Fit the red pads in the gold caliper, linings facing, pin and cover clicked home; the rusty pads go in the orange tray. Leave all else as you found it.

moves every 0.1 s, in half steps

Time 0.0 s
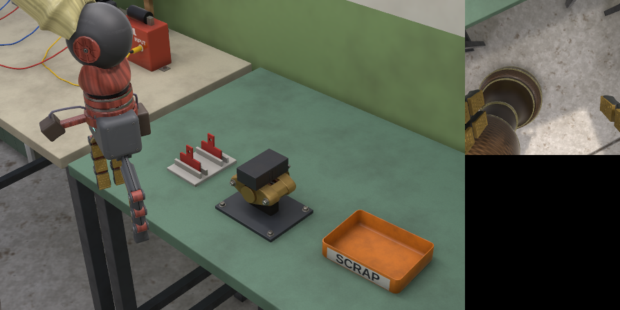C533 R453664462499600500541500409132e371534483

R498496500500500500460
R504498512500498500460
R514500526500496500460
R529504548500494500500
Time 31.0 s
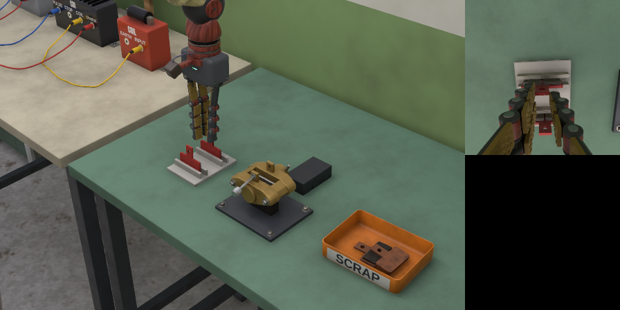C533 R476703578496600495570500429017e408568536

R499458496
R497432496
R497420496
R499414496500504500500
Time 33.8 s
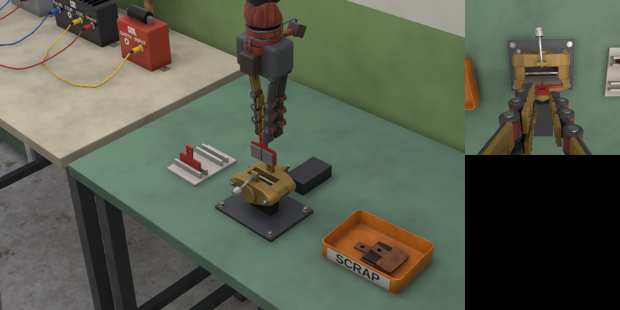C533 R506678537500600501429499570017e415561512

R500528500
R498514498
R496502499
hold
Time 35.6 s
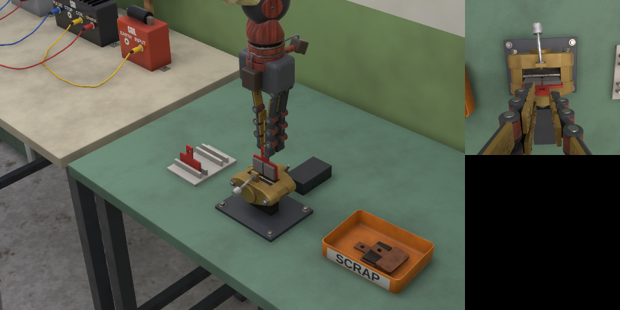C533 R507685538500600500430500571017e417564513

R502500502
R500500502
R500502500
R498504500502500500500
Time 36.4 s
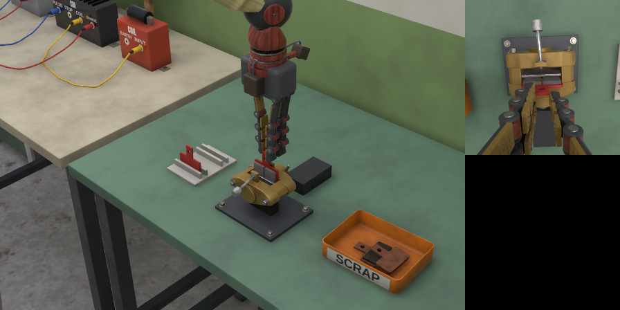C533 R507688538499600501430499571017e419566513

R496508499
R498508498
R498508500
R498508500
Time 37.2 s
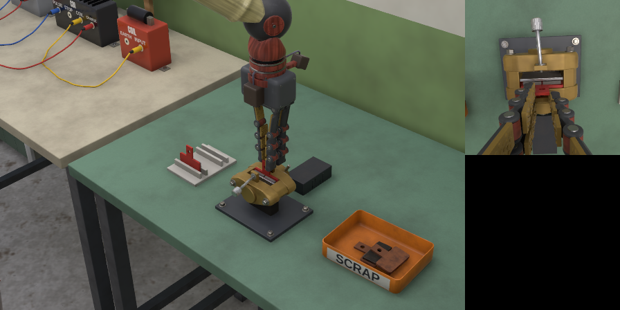C533 R507692538499600501430499571017e420568514

hold
hold
R498498500500500500510
R498498498500500500509
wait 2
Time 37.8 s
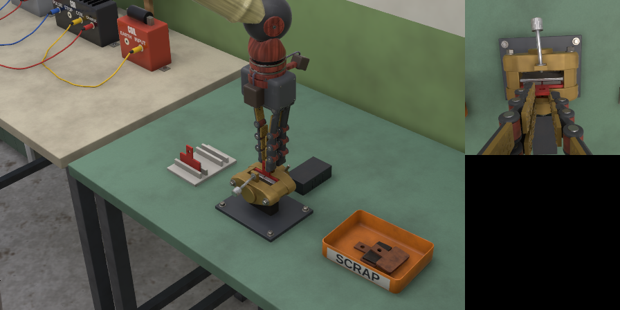C533 R507693538499600500430499571019e420569514

hold
hold
hold
R498496500
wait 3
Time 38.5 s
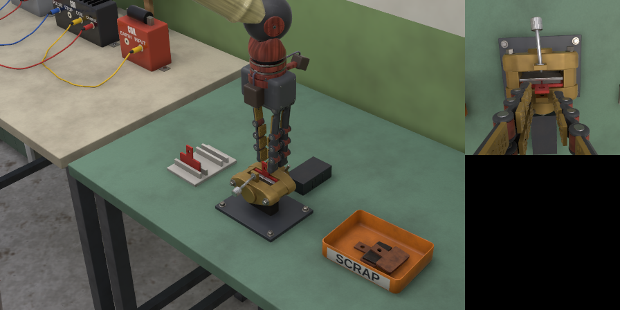C533 R507693538499600501430499571026e420569514

R498480498500498500504
R496464499500496500500
R490458503500484500500
R481466509500468500500
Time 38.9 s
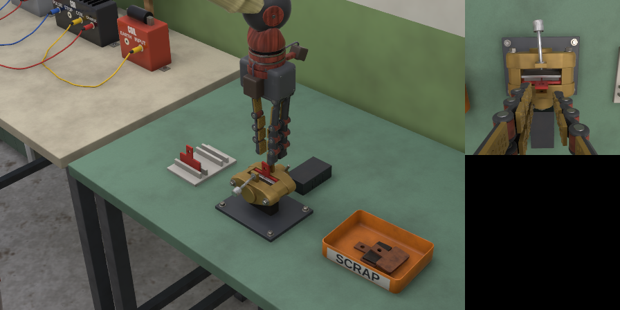C533 R506688539499600501426499567027e418566513

R472480518500444500500
R463492525502424498500
R456500529502412500500
R456496529502410500500
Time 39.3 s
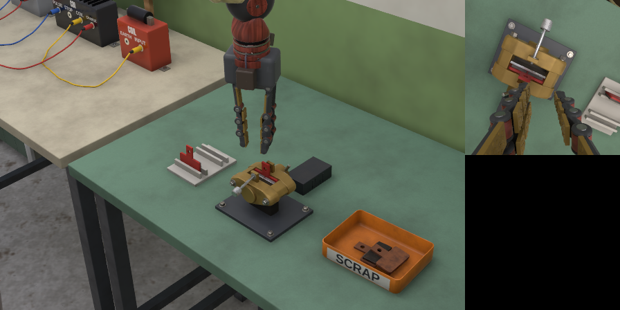C533 R499686544500600501402500522030e413562515

R458496528502410500500
R458496528502408500500
R455498527502408502500
R455498527500410502500
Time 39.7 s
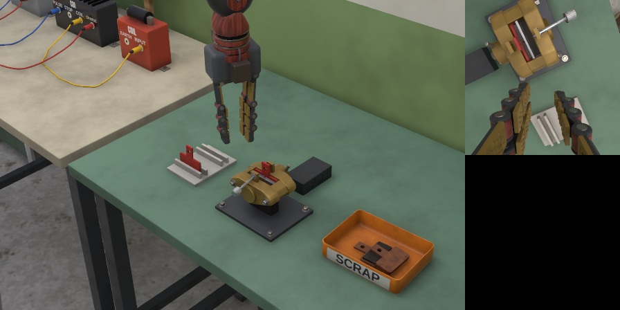C533 R490685550499600502411500455030e408558517

R458498528500410502500
R458496528502410502500
R455496527502408502500
R455496527500408502500
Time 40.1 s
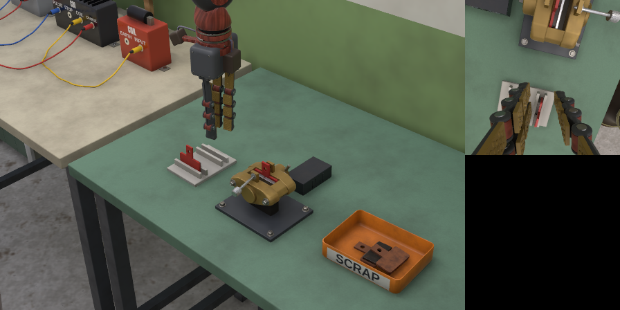C533 R481686556497600501459500409030e404556520

R457496526500410502500
R457498526500410502500
R457498526500408502500
R459498526498410502500
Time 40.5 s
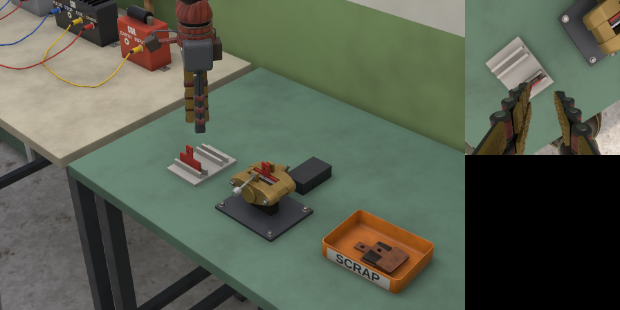C533 R473686562496600499517500401030e399554523

R463506521498422502500
R470514516500436502500
R481526511500458502500
R490536503500478502500
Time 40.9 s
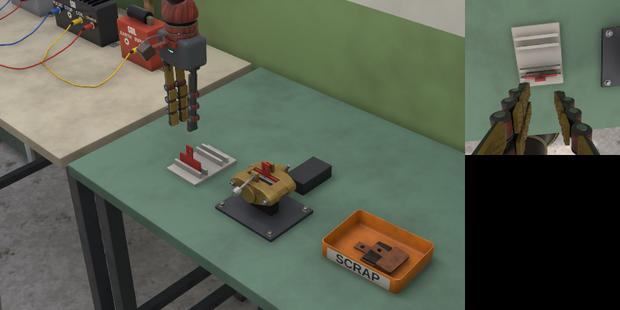C533 R466688567496600496565499424030e398555527

R494540501500490500500
R498532498
R498516498
hold
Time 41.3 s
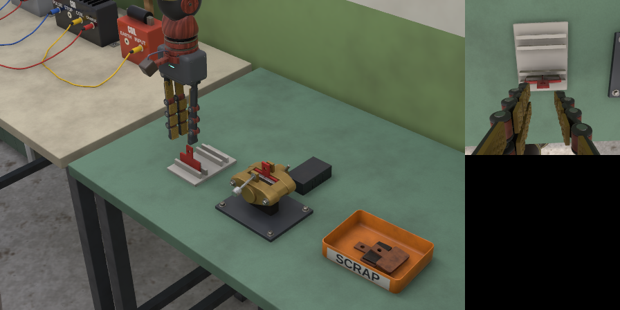C533 R466697568496600495570499429030e400558529

hold
hold
hold
hold
R499496496
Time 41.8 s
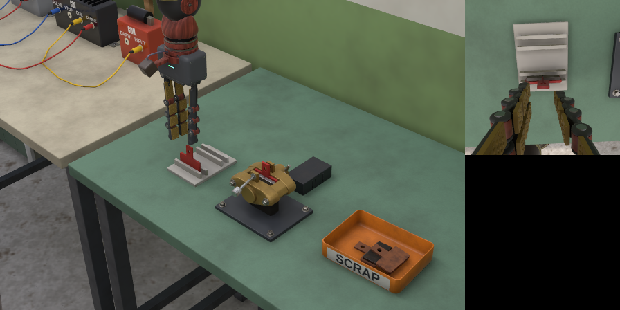C533 R465697568496600495570499429030e400558529

R499496494
hold
hold
hold
R500510498
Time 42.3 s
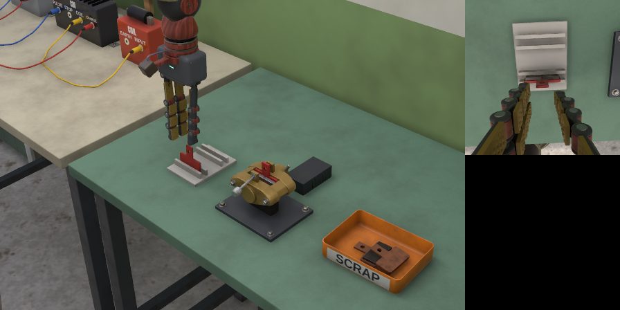C533 R466696567496600495570499429030e400558529

R499524496
R497530496
R499526496502500500500
R497514496
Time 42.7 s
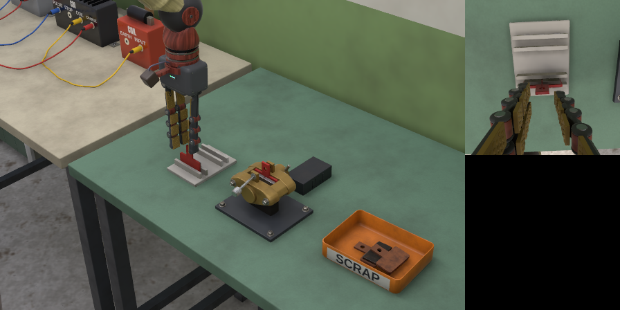C533 R466703567496600496570500429030e402561530

hold
hold
R498496498500500500470
hold
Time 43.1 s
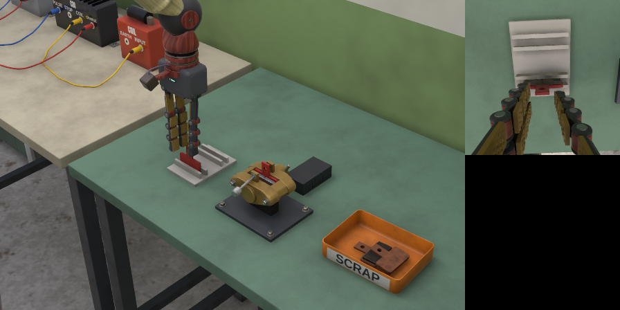C533 R465703567496600496570500429030e402561530

hold
hold
R499496496
hold
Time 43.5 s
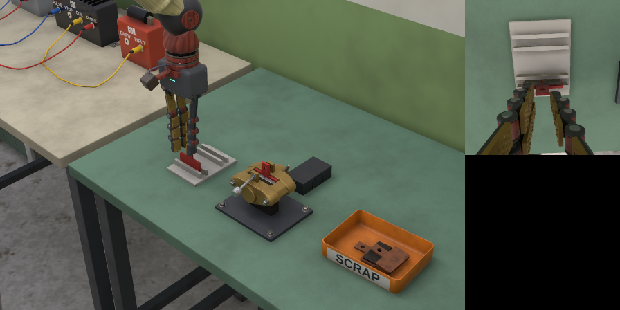C533 R465703567496600496570500429020e402561530

hold
hold
hold
hold
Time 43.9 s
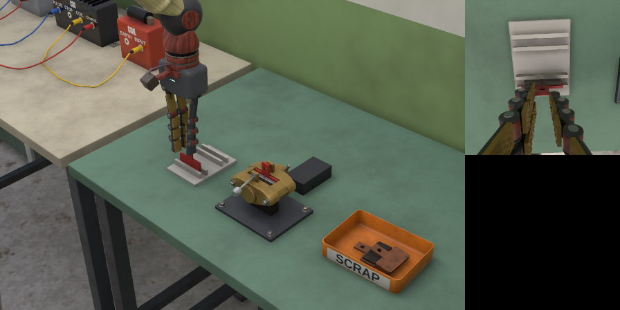C533 R465703567496600496570500429017e402561530

R500478498
R500456498
R498430498
R497418496
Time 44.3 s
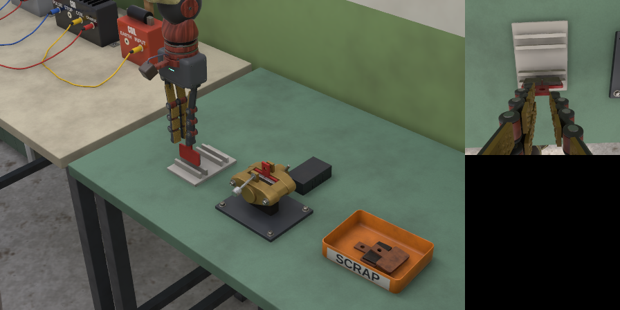C533 R465696567496600496570500429017e399557528

R503412493
R508420487
R519432479500500500500
R530444468
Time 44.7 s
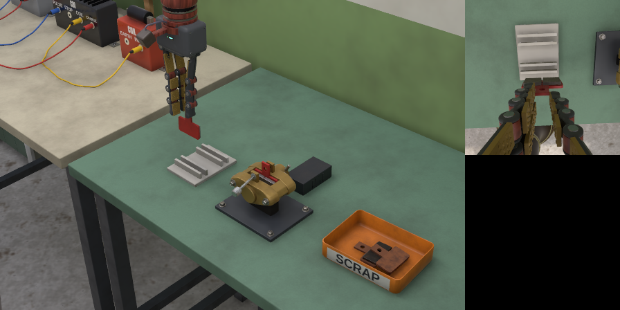C533 R467681566496600496570500429017e394551524

R546460453502500498500
R560474439
R571486427502500498500
R576494423504500497500
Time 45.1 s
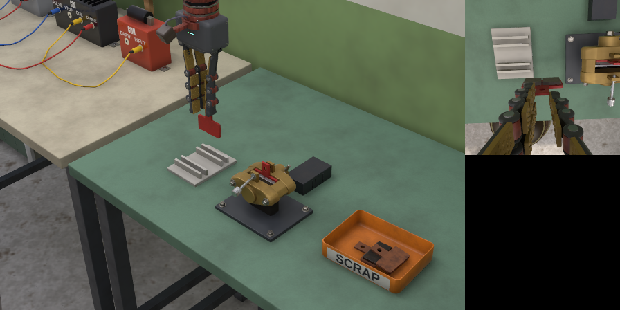C533 R480673553497600498570500429017e398551518

R578498422
R576496425501500496500
R567500432501500496500
R553506444
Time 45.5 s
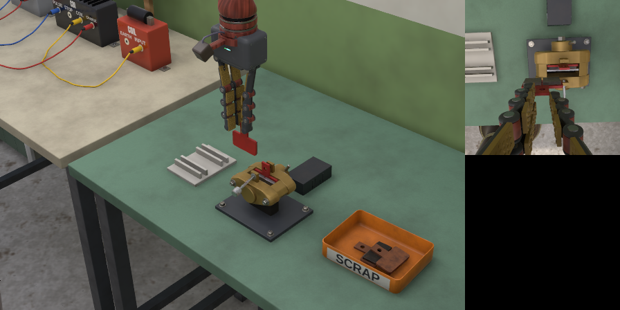C533 R496674537498600500570501429017e407555511

R533518465
R518528481
R505534493500500498500
R500530498
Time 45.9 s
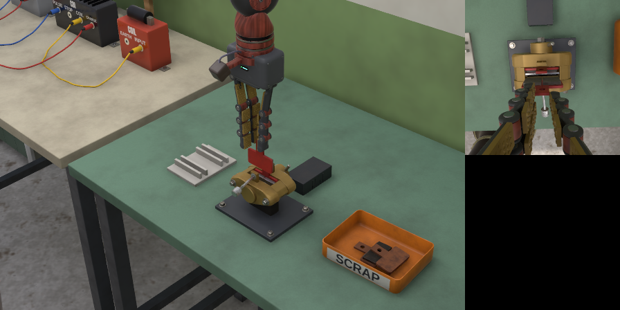C533 R501680532499600500570501429017e412559510

R498516500
hold
R498496498
hold
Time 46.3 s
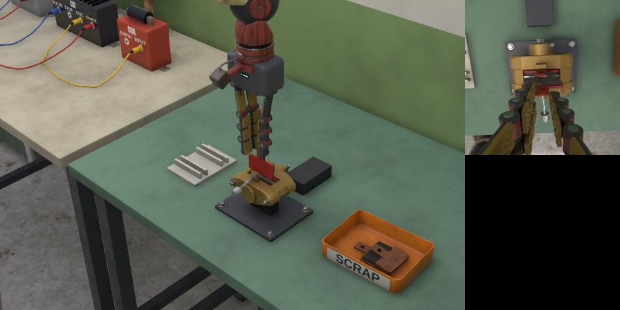C533 R501682532499600500570501429017e413560510

hold
hold
R496496501
R496496503
hold
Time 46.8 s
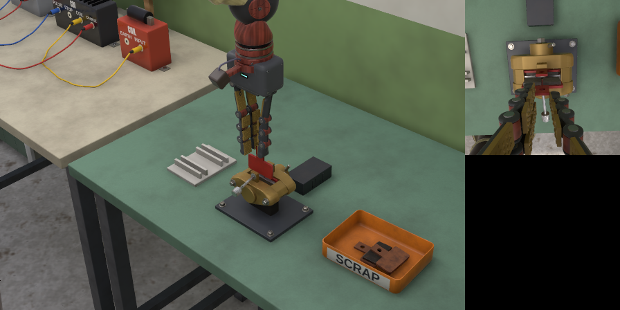C533 R501682532499600500570501429017e413560510

hold
hold
R498500498
R497504496
R495506497
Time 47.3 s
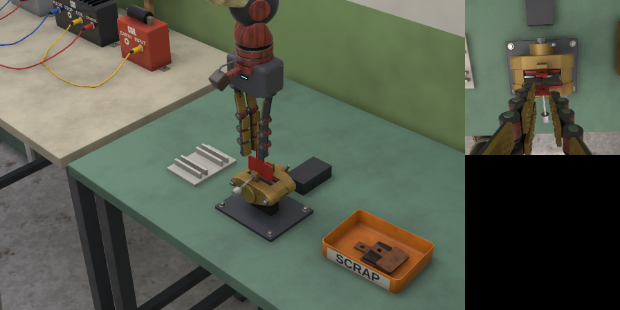C533 R501684532499600500570501429017e413560510

R496506499
R498504498
R495502497
R495500497
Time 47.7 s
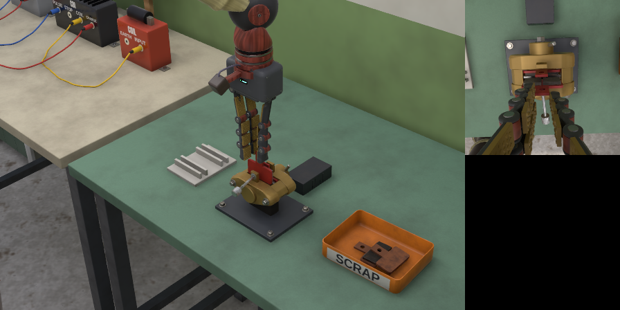C533 R501685532499600500570501429017e413561510

R495498497
R495500497
R495502497
R498504498
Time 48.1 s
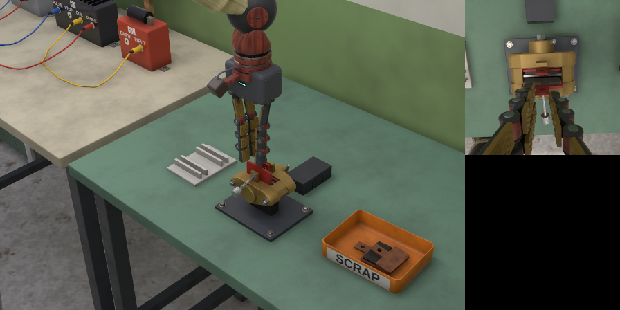C533 R500686531499600500570501429017e413561510

R498506500
R498508500
R498508500
R498508500
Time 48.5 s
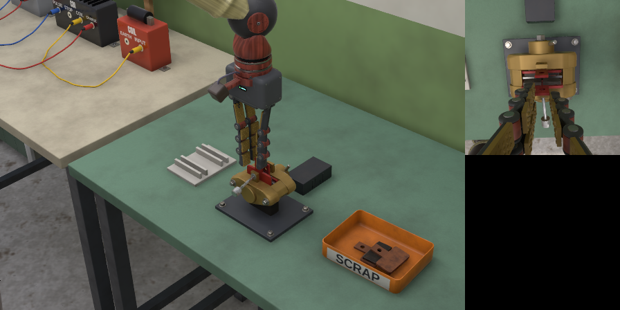C533 R500689532499600500570501429017e414562510

R498508498
R498508498
R498506498
R498506498
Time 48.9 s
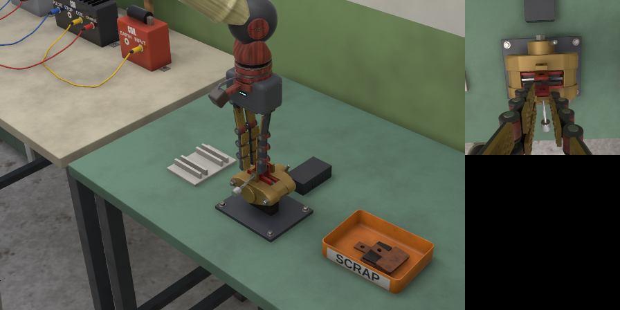C533 R501691532499600500570501429017e415563510

R498506498
R498506500
R498504500
hold
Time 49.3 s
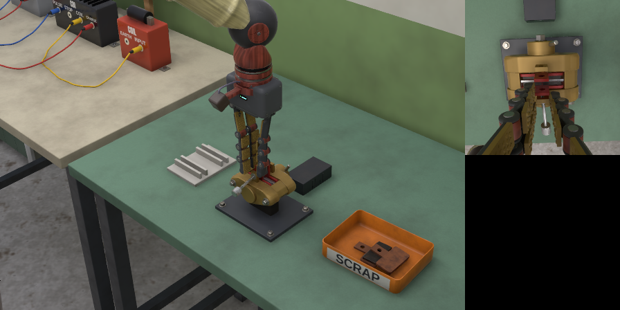C533 R501693532499600500570501429017e416564510

R498498498
hold
hold
R498498498500500500510
R498498500500500500509
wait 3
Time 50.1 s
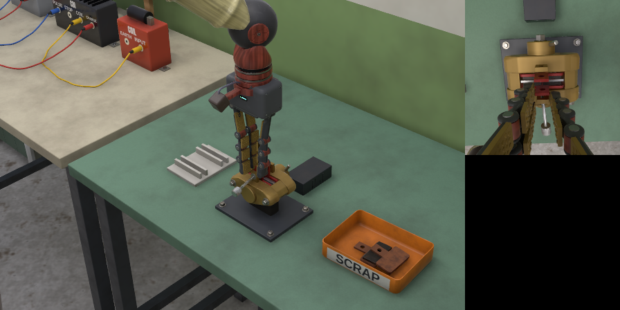C533 R501693532499600500570501429019e416564511

R498496498
hold
hold
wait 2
R498484498500500498497
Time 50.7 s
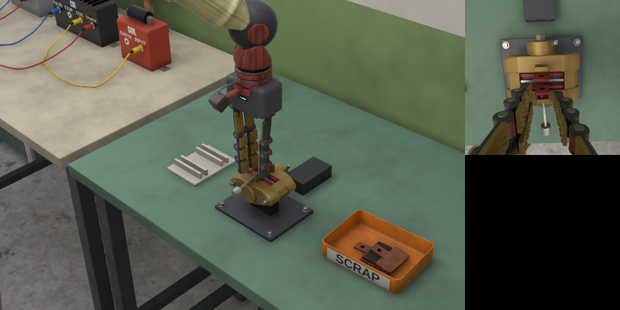C533 R500693532499600500570501429026e416564510

R495472497500498498500
R486474488499494494500
R477486477499488490500
R465498467500480486500
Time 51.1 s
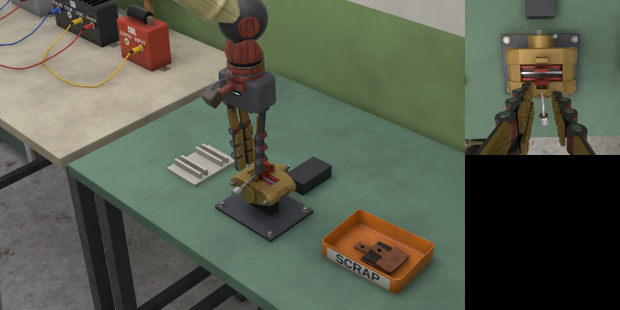C533 R498689529503600499574497432023e411560509

R458502460500474484500
R458506458500474484500
R465504465502478486500
R474504473501484490500
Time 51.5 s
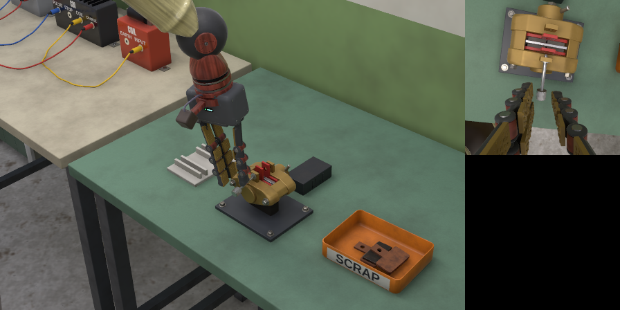C533 R490691521515599502584488446023e402553504

R481502482501490492500
R489500492
R495496497500498498500
hold
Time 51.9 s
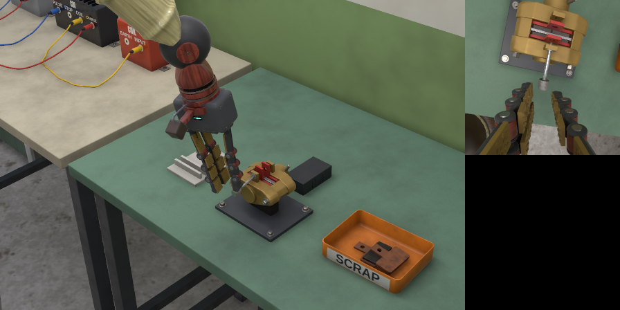C533 R488691519519598503586485451023e399551502

hold
R500510500
R502526500
R504532499
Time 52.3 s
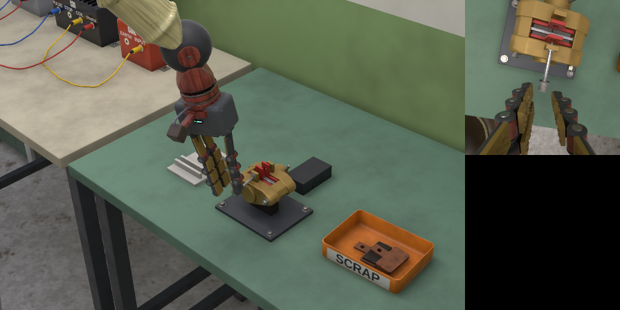C533 R488694519519598503586485451023e401553503

R506526499
R500516500
hold
hold
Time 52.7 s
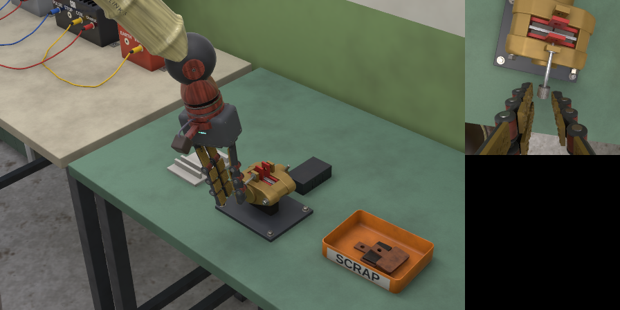C533 R489699519518598503586485451023e403555503

R498494498500500500477
hold
hold
hold
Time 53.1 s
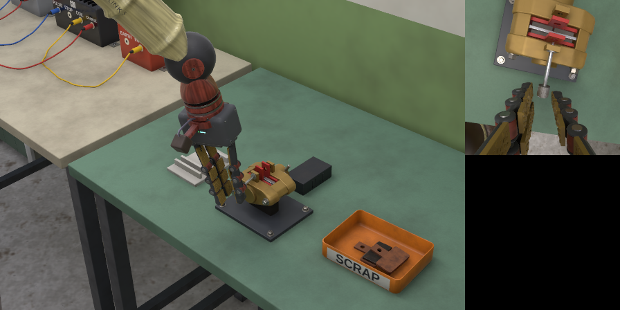C533 R489698519518598503586485451023e403555503

hold
hold
hold
hold
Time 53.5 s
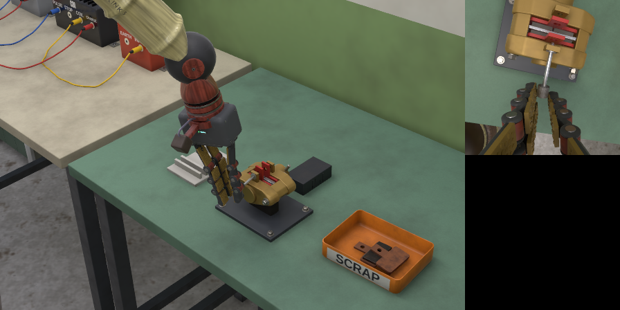C533 R489698519519598503586485451013e403555503

hold
hold
hold
hold
R498492502499504510500
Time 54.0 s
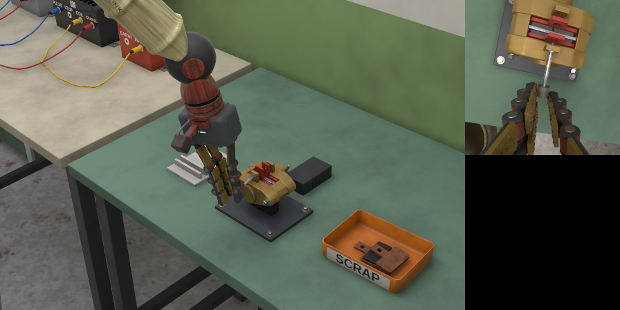C533 R489698519519598503586485451012e403555503

R497488505499508520500
R503486506497506525500
R505486507495502523500
R510490511496500515500
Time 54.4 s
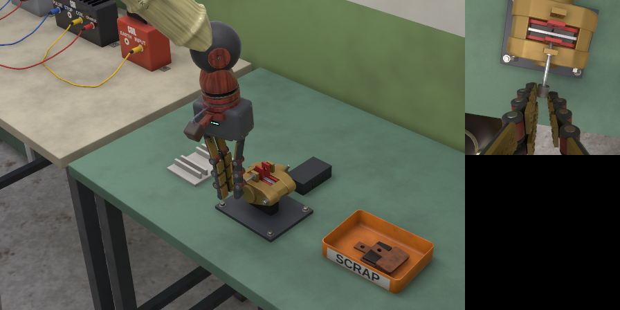C533 R490696520503600500585498447012e409558505

R510496515
R512496516
R515494518
R515496518
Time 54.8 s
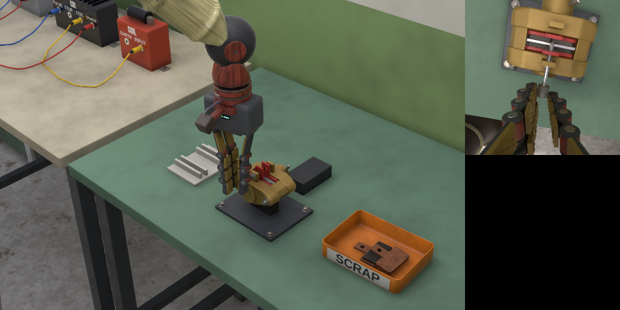C533 R492696522499600499585500447012e412561507

R519496520
R523494523
R521496523
R519494522
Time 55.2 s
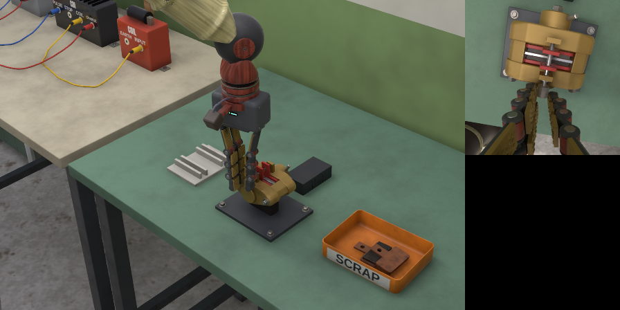C533 R495696526499600499585500447012e414563508

R517494520
R512494514
hold
R503496504
